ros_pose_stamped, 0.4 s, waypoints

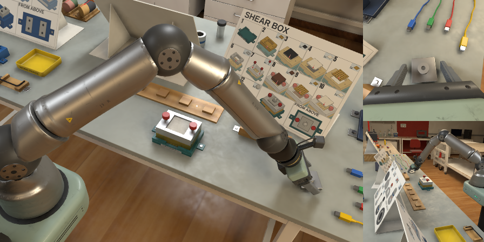R 454 -613 21, 29 -62 -73, -90 -43 1, 80. Base. Camera -204 -481 802, 63 27 -73, 43 -90 5
pose: {position: {x: 0.4545, y: -0.6133, z: 0.0209}, orientation: {x: 0.788, y: -0.496, z: 0.307, w: 0.198}}
gripper: {position: 0.0798}
base: {forward: 0.0000, left: 0.0000, turn_left: 0.000}

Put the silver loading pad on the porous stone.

pose: {position: {x: 0.4547, y: -0.6134, z: 0.0209}, orientation: {x: 0.787, y: -0.497, z: 0.307, w: 0.198}}
gripper: {position: 0.0406}
